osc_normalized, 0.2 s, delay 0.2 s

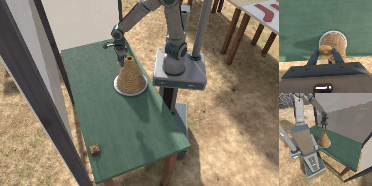R 133 -343 283, 1 0 -100, -87 -49 -1, 48. Base. Camera 1192 -80 1207, -66 -9 -75, -13 99 0

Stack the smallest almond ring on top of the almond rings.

[-0.181, 0.083, -0.016, 0.005, 0.002, 0.001, 0.17, 0.000, 0.000, 0.000]
